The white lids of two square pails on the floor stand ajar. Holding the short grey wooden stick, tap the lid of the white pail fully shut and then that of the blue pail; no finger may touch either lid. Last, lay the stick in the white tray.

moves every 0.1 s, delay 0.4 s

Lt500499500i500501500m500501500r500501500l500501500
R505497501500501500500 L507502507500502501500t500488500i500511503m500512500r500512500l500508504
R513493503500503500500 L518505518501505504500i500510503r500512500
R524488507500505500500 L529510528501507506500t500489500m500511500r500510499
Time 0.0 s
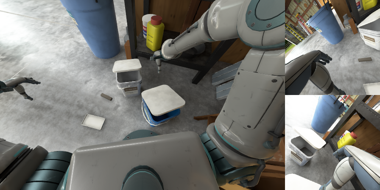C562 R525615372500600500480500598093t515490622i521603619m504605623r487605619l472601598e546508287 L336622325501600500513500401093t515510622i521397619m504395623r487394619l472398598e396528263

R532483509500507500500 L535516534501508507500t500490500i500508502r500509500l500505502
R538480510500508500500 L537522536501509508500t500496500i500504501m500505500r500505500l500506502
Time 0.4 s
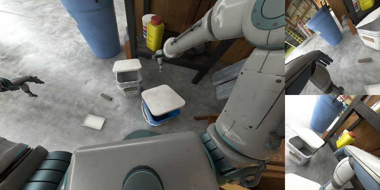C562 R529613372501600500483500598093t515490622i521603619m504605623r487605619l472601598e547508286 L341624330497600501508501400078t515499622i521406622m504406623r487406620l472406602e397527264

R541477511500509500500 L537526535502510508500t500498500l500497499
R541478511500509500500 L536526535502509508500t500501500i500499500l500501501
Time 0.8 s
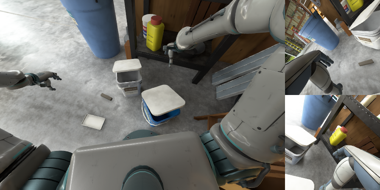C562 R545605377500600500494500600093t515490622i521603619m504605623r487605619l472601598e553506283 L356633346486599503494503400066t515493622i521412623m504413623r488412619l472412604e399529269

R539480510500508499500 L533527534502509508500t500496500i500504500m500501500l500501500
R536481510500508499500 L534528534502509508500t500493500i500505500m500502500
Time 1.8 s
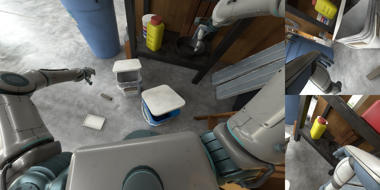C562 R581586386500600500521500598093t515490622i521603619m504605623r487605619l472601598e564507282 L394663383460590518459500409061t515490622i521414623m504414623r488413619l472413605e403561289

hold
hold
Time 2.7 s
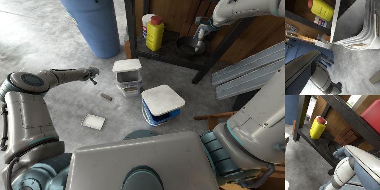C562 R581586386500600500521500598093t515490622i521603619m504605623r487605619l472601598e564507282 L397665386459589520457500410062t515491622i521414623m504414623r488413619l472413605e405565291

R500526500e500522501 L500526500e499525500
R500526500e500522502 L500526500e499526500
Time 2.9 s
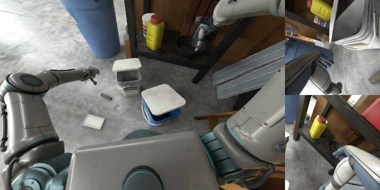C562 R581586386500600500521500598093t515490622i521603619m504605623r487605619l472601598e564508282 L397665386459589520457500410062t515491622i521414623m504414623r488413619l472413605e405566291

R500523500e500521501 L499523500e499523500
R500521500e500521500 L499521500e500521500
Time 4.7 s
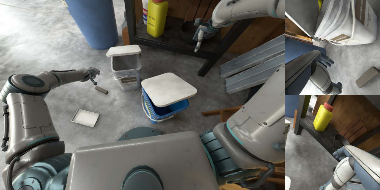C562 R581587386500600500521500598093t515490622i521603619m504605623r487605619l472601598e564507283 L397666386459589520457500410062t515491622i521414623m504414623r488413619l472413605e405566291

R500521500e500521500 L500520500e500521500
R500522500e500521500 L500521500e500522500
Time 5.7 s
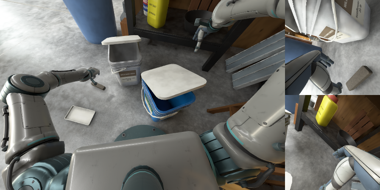C562 R581587386500600500521500598093t515490622i521603619m504605623r487605619l472601598e564507283 L397666386459589520457500410062t515491622i521414623m504414623r488413619l472413605e405566291

R500512500e500517498 L500512500e500512500
R500507500e500510499 L500508500
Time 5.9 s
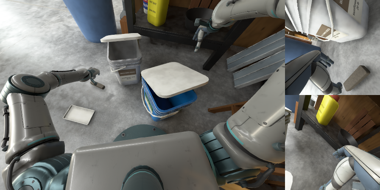C562 R581587386500600500521500598093t515490622i521603619m504605623r487605619l472601598e564508283 L397666386459589520457500410062t515491622i521414623m504414623r488413619l472413605e405567291

R500503500e500504500
hold
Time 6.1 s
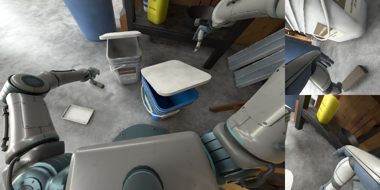C562 R581587386500600500521500598093t515490622i521603619m504605623r487605619l472601598e564508282 L397666386459589520457500410062t515491622i521414623m504414623r488413619l472413605e405566291

hold
hold
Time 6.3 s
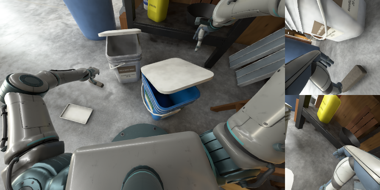C562 R581586386500600500521500598093t515490622i521603619m504605623r487605619l472601598e564507282 L396665386459589520457500410062t515491622i521414623m504414623r488413619l472413605e405565291

L500512500500501500500t500499500i500501500r500502500l500499500
L501525500t500494500m500502500l500501501
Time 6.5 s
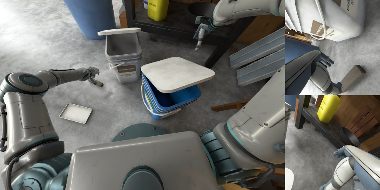C562 R581585386500600500521500598093t515490622i521603619m504605623r487605619l472601598e564507282 L397665386459589520457500410062t515491622i521414623m504414623r488413619l472413605e405564291

L500536499t500498500i500502500r500502500l500499500
L500538500500500501500t500495500i500501500l500502501
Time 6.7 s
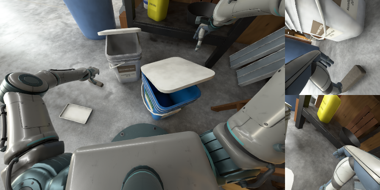C562 R581585386500600500521500598093t515490622i521603619m504605623r487605619l472601598e564507282 L397665386459589520457500410062t515491622i521414623m504414623r488413619l472413605e405564291

L500539499t500489498i500504500m500503499
L500535499t500499500i500499500m500501500r500504500l500505501
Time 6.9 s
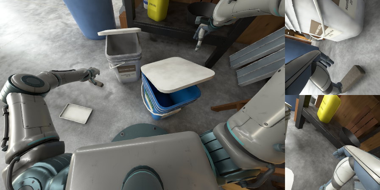C562 R581586386500600500521500598093t515490622i521603619m504605623r487605619l472601598e564507282 L397668386459589520456500410061t515490622i521414623m504414623r488414619l472412605e405566291

L500528500t501491499i500505500m500504500l500504501
L500521501t500504501i500502500
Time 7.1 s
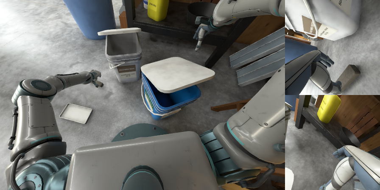C562 R581586386500600500521500598093t515490622i521603619m504605623r487605619l472601598e564507282 L397676386459589520456500410057t515488622i521415623m504415623r488415619l472412605e405573292

L500511500t500505501
L500504500t500505500i500498500
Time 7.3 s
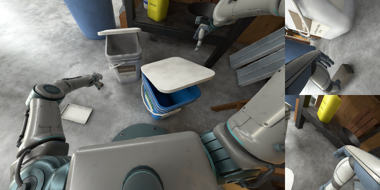C562 R581586386500600500521500598093t515490622i521603619m504605623r487605619l472601598e564507282 L397684386459589520456499410049t515481621i521417623m504417623r488415619l472414605e407581292

Lt501489498i500504500m500504500
Lt500497500i500502500m500505500r500505500l500501500
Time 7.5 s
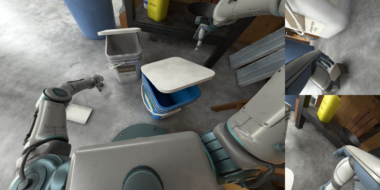C562 R581586386500600500521500598093t515490622i521603619m504605623r487605619l472601598e564507282 L397690386459589520456499410046t516480621i521419623m504418623r488418619l472417606e410587292

Lt499492500i500508500m500512500r500512500l500508502
Lt499495501i500507500m500505500r500512500
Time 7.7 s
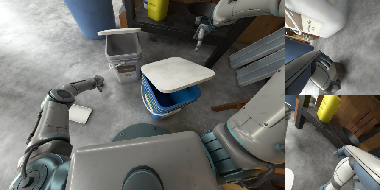C562 R581586386500600500521500598093t515490622i521603619m504605623r487605619l472601598e564507282 L397691386459589520456500410051t515485622i521419623m504420623r488419619l472418606e412590292

Lt500498501i500508500m500499500r500505500l500510501
Lt501495498i500507499m500504499r500504500l500508500
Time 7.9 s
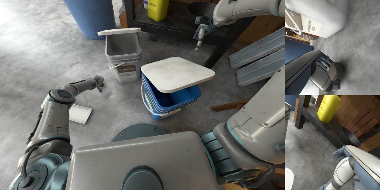C562 R581586386500600500521500598093t515490622i521603619m504605623r487605619l472601598e564507282 L397691386459589520456500410041t516478621i521421623m504423623r488420619l472418606e412591292

Lt502481494i500512498m500508498r500503499
Lt503469488i499518496m500511497r500504499
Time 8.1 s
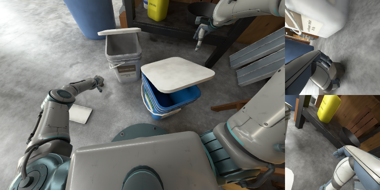C562 R581586386500600500521500598093t515490622i521603619m504605623r487605619l472601598e564507282 L397691386459589520456500410037t515478622i521426623m504427624r488429619l472424607e412591292

Lt503468487m500509497r500504499
Lt503468487i499520495m500511497l500502500
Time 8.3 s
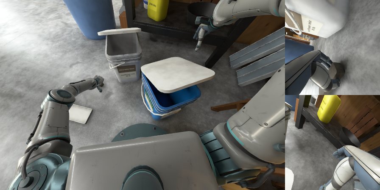C562 R581586386500600500521500598093t515490622i521603619m504605623r487605619l472601598e564507282 L397691386459589520456500410038t515479623i521427624m504426623r488430620l472428608e412591292

Lt503469488
Lt502471489i500520496
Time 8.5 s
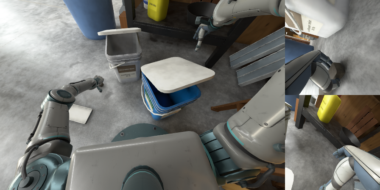C562 R581586386500600500521500598093t515490622i521603619m504605623r487605619l472601598e564507282 L397691386459589520456500410035t515478622i521428623m504428623r487431619l472432608e412591292

L500498500t502470488m501511497
L500485500t502467487i500521495
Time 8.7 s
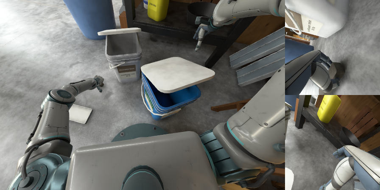C562 R581586386500600500521500598093t515490622i521603619m504605623r487605619l472601598e564507282 L397691386459589520456500410034t516477622i521428623m504428623r487431619l472432607e412591292

L500470501501500499500m501512497
L501456502501499497500t502467486i499522495
L503450501500499495500m500513496
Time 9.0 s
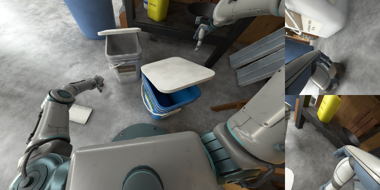C562 R581586386500600500521500598093t515490622i521603619m504605623r487605619l472601598e564507282 L397691386459589520456500410034t516477622i521428623m503428623r487431619l472434608e412590292

L504445501500499494500
L503446500501498494500
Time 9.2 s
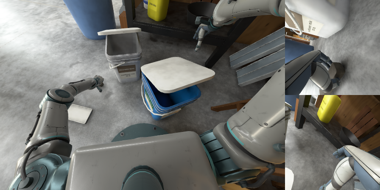C562 R581586386500600500521500598093t515490622i521603619m504605623r487605619l472601598e564507282 L397689386459589520456500410034t516477622i521428623m504428623r487432619l472434608e410588292

L503445501501498494500
L504445501500499493500
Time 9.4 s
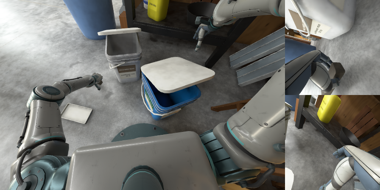C562 R581586386500600500521500598093t515490622i521603619m504605623r487605619l472601598e564507282 L398680386461590521456501410034t515477622i522428623m504428624r487433619l472434608e406580291

L504446502500499493500e521452500
L503445502501498493500e523455498
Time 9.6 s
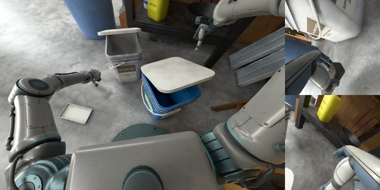C562 R581586386500600500521500598093t515490622i521603619m504605623r487605619l472601598e564507282 L398669387464591521457503410034t515477622i521428623m504428624r487433619l472434608e404568291

L502445501501498494500
L503444501501498494500
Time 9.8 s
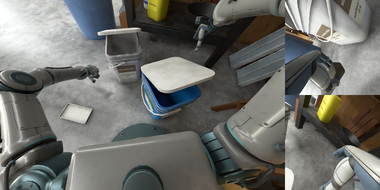C562 R581586386500600500521500598093t515490622i521603619m504605623r487605619l472601598e564507282 L399654387469593521459507409034t515477622i521428623m504428624r487433619l472434608e406553290

L503446501500499494500
L504447501500499494500
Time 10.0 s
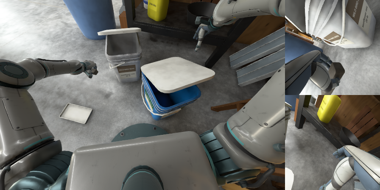C562 R581585386500600500521500598093t515490622i521603619m504605623r487605619l472601598e564507282 L400642387474594521460509409034t515477622i521428623m504428624r487433619l472434608e410543289

L505447502501498493500
L507447503501498493500
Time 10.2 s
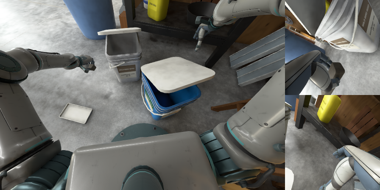C562 R581585386500600500521500598093t515490622i521603619m504605623r487605619l472601598e564507282 L400633387477595521462511408034t515477622i521428623m504428624r487433619l472434608e413538289

L510447504501498493500e520480493
L514449504501498493500
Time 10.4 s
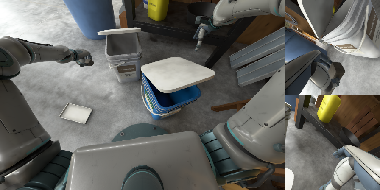C562 R581585386500600500521500598093t515490622i521603619m504605623r487605619l472601598e564507282 L401621387482596521464514408034t515477622i521428623m504428624r487433619l472434608e417531287

L518450505501498492500
L521450506501498492500
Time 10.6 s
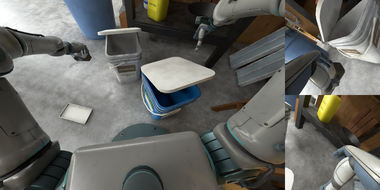C562 R581585386500600500521500598093t515490622i521603619m504605623r487605619l472601598e564507282 L402610387486597522466516407034t515477622i521428623m504428624r487433619l472434608e421526285

L524455507500498493500
L529456509501498492500
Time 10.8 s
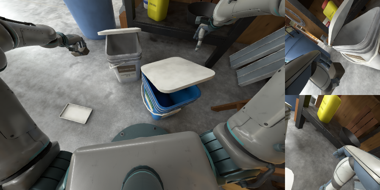C562 R581586386500600500521500598093t515490622i521603619m504605623r487605619l472601598e564507282 L405596388492597522469519407034t515477622i521428623m504428624r487433619l472434608e427520282

L533460510501498492500
L536462511501498492500
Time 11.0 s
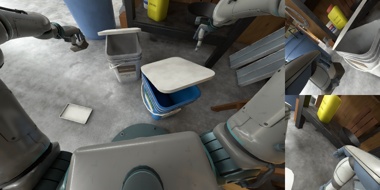C562 R581586386500600500521500598093t515490622i521603619m504605623r487605619l472601598e564507282 L408588389496597523471521407034t515477622i521428623m504428624r487433619l472434608e428518281

L539467511501499492500e520499502
L541470512501498492500
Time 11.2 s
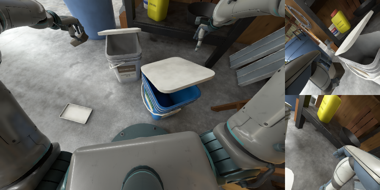C562 R581586386500600500521500598093t515490622i521603619m504605623r487605619l472601598e564507282 L413578391501597523474523406034t515477622i521428623m504428624r487433619l472434608e432516280

L544474513501498492500
L546477514502498492500
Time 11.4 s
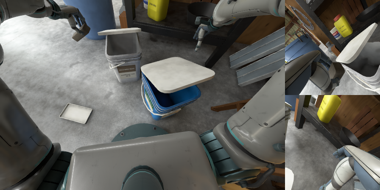C562 R581586386500600500521500598093t515490622i521603619m504605623r487605619l472601598e564507282 L420569393507597524477525406034t515477622i521428623m504428624r487433619l472434608e435515279

L547481514502498493500
L547484514501499493500m501514495r501500500
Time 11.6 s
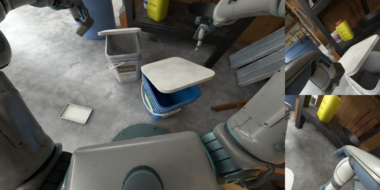C562 R581586386500600500521500598093t515490622i521603619m504605623r487605619l472601598e564507282 L431560396513596525480527406034t515477622i521428623m504428624r487433619l472434608e442514280

L546486514501499494500
L540489512501498495500
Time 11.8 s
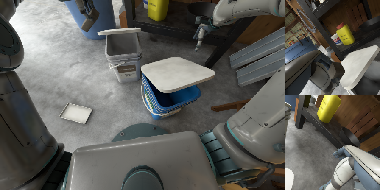C562 R581586386500600500521500598093t515490622i521603619m504605623r487605619l472601598e564507282 L438555398517595525482528406034t515477622i521428623m504428624r487433619l472434608e444514281

L532491509501499495500
L522494507
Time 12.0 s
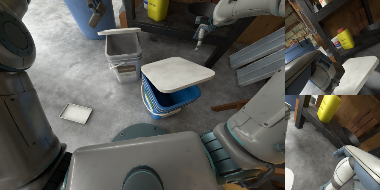C562 R581585386500600500521500598093t515490622i521603619m504605623r487605619l472601598e564507282 L449551401522594527486530406034t515477622i521428623m504428624r487433619l472434608e448515282

L512497504500500498500
L504498501
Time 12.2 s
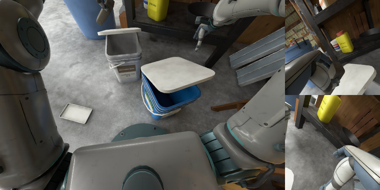C562 R581586386500600500521500598093t515490622i521603619m504605623r487605619l472601598e564507282 L459548405526593527488531406034t515477622i521428623m504428624r488433619l472434608e451517284

hold
L500500500501500500500
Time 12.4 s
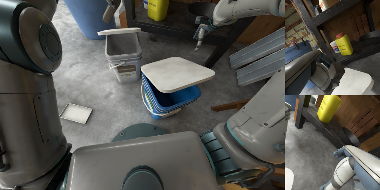C562 R581586386500600500521500598093t515490622i521603619m504605623r487605619l472601598e564507282 L466546407529592528490532406034t515477622i521428623m505428624r488433619l472434608e454519286

hold
hold
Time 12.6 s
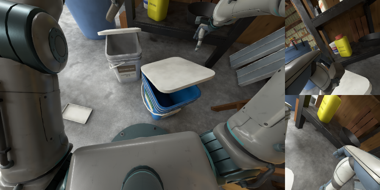C562 R581586386500600500521500598093t515490622i521603619m504605623r487605619l472601598e564507282 L469545408530591528490532406034t515477622i521428623m505428624r488433619l472434608e455521287

L500511495e506494494
L500523490
